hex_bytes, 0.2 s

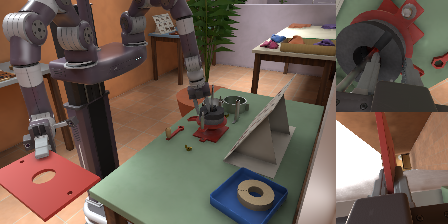R -318 355 489, 42 -1 -91, -1 100 -1, 12. L 141 503 1016, 21 98 -2, -97 21 8, 38. Base. Camera 622, -2 44 90, 100 4 0

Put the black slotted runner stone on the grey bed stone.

8047FF7FD800800800FF18037FF8167EF7FA8036FB800800800
